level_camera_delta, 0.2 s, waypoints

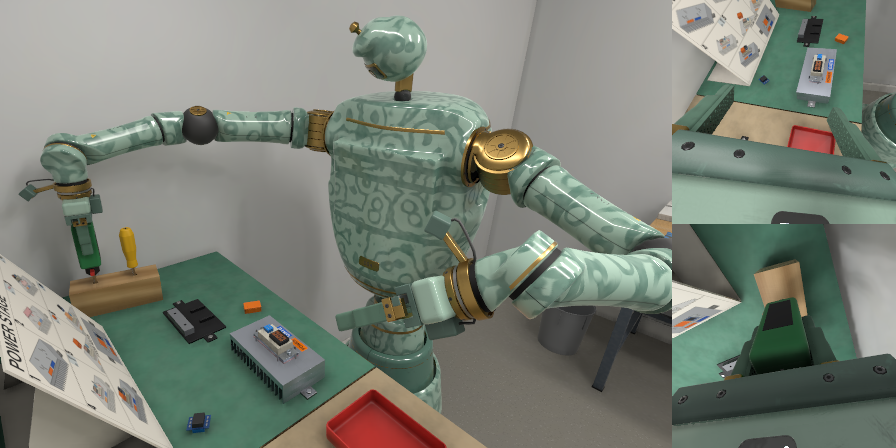R -559 402 810, 0 100 1, -50 -1 86, 42. L 59 307 437, -75 54 38, 61 33 72, 110. Base. Camera 572, 1 38 93, 100 -4 0

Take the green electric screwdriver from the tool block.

R500470500500500500490 L500500500500500500500 B500499501
